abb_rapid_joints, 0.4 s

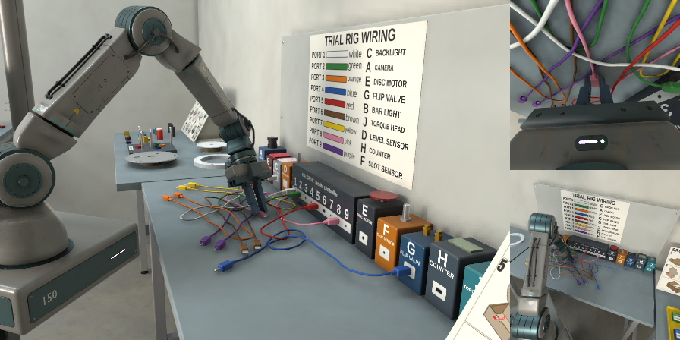R joints -53 38 10 101 -46 54 126, 413 393 869, 41 -27 -87, 55 84 0, 15. Torso joints 474. Base. Camera 768 -618 1237, -33 91 -24, 94 34 0
MoveAbsJ [-52.9,38.3,9.7,100.7,-45.8,53.9,125.6], vmax, fine, tool0;
g_MoveTo 14.7;
Set_torso [474.4];
Set_base [0.0,0.0,0.0];

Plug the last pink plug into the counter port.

MoveAbsJ [-51.4,33.3,10.5,101.5,-44.0,56.2,121.0], vmax, fine, tool0;
g_MoveTo 0.0;
